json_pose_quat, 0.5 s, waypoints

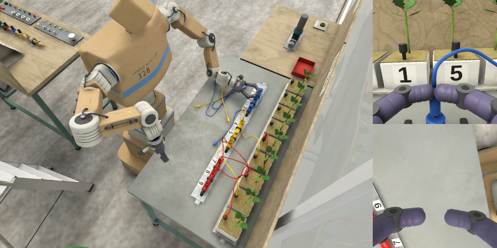R 356 -334 1040, 7 -1 -100, -94 34 -7, 18, tips 0 -17 130, 0 17 131. L 592 316 933, 100 -1 -1, -1 -100 1, 0, tips 0 7 131, 0 -8 132. Base. Camera 697 -679 2083, -27 45 -85, 86 51 0
{"right": {"position": [0.356, -0.334, 1.040], "rotation": [0.028, -0.574, 0.818, -0.024], "gripper": 0.018, "thumb": [0.000, -0.017, 0.130], "index": [0.000, 0.017, 0.131]}, "left": {"position": [0.592, 0.316, 0.933], "rotation": [0.005, 0.710, 0.000, 0.704], "gripper": 0.000, "thumb": [0.000, 0.007, 0.131], "index": [0.000, -0.008, 0.132]}, "base": [0.000, 0.000, 0.000]}

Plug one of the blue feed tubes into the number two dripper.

{"right": {"rotation": [0.027, -0.574, 0.818, -0.024], "thumb": [0.000, -0.017, 0.131], "index": [0.000, 0.018, 0.131]}, "left": {"position": [0.590, 0.315, 0.922], "rotation": [0.004, 0.715, -0.002, 0.699], "thumb": [0.000, -0.019, 0.105], "index": [0.000, 0.030, 0.089]}}
